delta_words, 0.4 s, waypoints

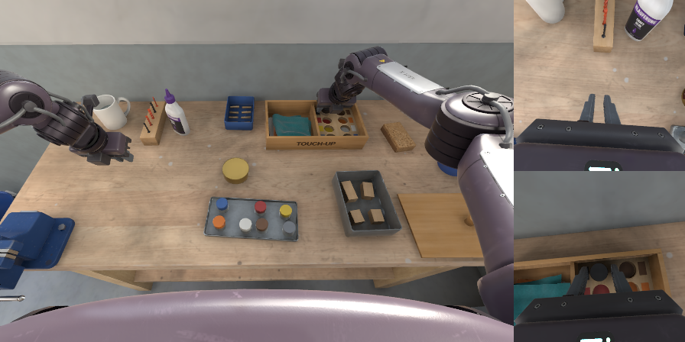R 249 562 641, 0 88 48, 100 0 0, 43. L -360 504 381, 1 94 33, 100 0 -1, 16. Base. Head 0 56. Camera 609, 0 83 55, 100 0 0

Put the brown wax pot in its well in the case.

R left 6 up 31 near 11 ccw 2 L right 0 B500500500
